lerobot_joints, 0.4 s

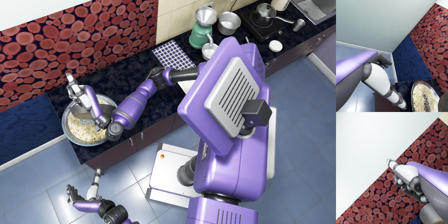R joints 51 8 -70 96 128 101 -28, 886 -52 495, 99 14 2, 13 -96 25, 0, tips 114 167 140, 40 84 107, 9 76 91, -21 72 80, -48 56 82. L joints 2 48 -25 124 14 -48 125, 704 297 165, 47 -75 -46, -69 -64 33, 168, tips 26 19 216, 37 -182 218, 7 -183 219, -22 -184 213, -49 -181 180. Torso joints 709. Camera 319 353 1549, 1 -40 -92, -97 -22 9
{"right_j1.pos": 51.1, "right_j2.pos": 7.9, "right_j3.pos": -69.9, "right_j4.pos": 96.4, "right_j5.pos": 128.1, "right_j6.pos": 101.3, "right_j7.pos": -27.7, "right_grip.pos": 0, "right_thumb_x.pos": 113.7, "right_thumb_y.pos": 166.8, "right_thumb_z.pos": 140.0, "right_index_x.pos": 39.7, "right_index_y.pos": 83.6, "right_index_z.pos": 107.0, "right_middle_x.pos": 8.6, "right_middle_y.pos": 76.1, "right_middle_z.pos": 91.2, "right_ring_x.pos": -21.4, "right_ring_y.pos": 72.3, "right_ring_z.pos": 80.5, "right_little_x.pos": -47.9, "right_little_y.pos": 56.1, "right_little_z.pos": 82.1, "left_j1.pos": 1.5, "left_j2.pos": 47.7, "left_j3.pos": -25.1, "left_j4.pos": 124.3, "left_j5.pos": 13.9, "left_j6.pos": -48.4, "left_j7.pos": 124.6, "left_grip.pos": 100, "left_thumb_x.pos": 26.3, "left_thumb_y.pos": 18.6, "left_thumb_z.pos": 216.2, "left_index_x.pos": 36.8, "left_index_y.pos": -182.5, "left_index_z.pos": 218.3, "left_middle_x.pos": 7.0, "left_middle_y.pos": -183.0, "left_middle_z.pos": 219.2, "left_ring_x.pos": -21.9, "left_ring_y.pos": -184.0, "left_ring_z.pos": 212.7, "left_little_x.pos": -49.1, "left_little_y.pos": -180.8, "left_little_z.pos": 180.0, "t1.pos": 709.2}

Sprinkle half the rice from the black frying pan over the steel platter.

{"right_j1.pos": 50.9, "right_j2.pos": 5.7, "right_j3.pos": -69.3, "right_j4.pos": 96.8, "right_j5.pos": 129.3, "right_j6.pos": 103.2, "right_j7.pos": -29.4, "right_grip.pos": 0, "right_thumb_x.pos": 112.3, "right_thumb_y.pos": 167.6, "right_thumb_z.pos": 139.9, "right_index_x.pos": 39.7, "right_index_y.pos": 84.8, "right_index_z.pos": 105.3, "right_middle_x.pos": 8.6, "right_middle_y.pos": 78.9, "right_middle_z.pos": 91.6, "right_ring_x.pos": -21.7, "right_ring_y.pos": 73.9, "right_ring_z.pos": 81.0, "right_little_x.pos": -47.9, "right_little_y.pos": 56.0, "right_little_z.pos": 81.2, "left_j1.pos": 1.4, "left_j2.pos": 47.7, "left_j3.pos": -25.1, "left_j4.pos": 124.3, "left_j5.pos": 14.0, "left_j6.pos": -48.1, "left_j7.pos": 124.6, "left_grip.pos": 100, "left_thumb_x.pos": 26.2, "left_thumb_y.pos": 18.5, "left_thumb_z.pos": 216.2, "left_index_x.pos": 36.9, "left_index_y.pos": -182.3, "left_index_z.pos": 218.3, "left_middle_x.pos": 7.0, "left_middle_y.pos": -182.9, "left_middle_z.pos": 219.3, "left_ring_x.pos": -22.0, "left_ring_y.pos": -184.0, "left_ring_z.pos": 212.7, "left_little_x.pos": -49.1, "left_little_y.pos": -180.7, "left_little_z.pos": 180.0, "t1.pos": 709.6}
